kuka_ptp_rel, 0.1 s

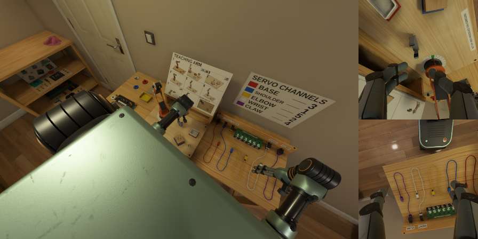R joints 5 0 107 0 -112 -90, 433 -238 221, 0 0 -100, 0 100 0, 126, tips 0 -75 146, 12 74 147, -12 74 147. L joints 1 9 94 -9 -87 -32, 458 367 145, 14 32 -94, -85 52 5, 42, tips 0 30 145, 12 -29 147, -12 -29 146. Torso joints 945. Base. Camera 104 45 879, 38 34 -86, 66 -75 0

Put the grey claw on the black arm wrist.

L: PTP_REL {A1 0.97, A2 0.46, A3 -2.35, A4 2.49, A5 0.36, A6 3.08}
L: GRIP(41.8)
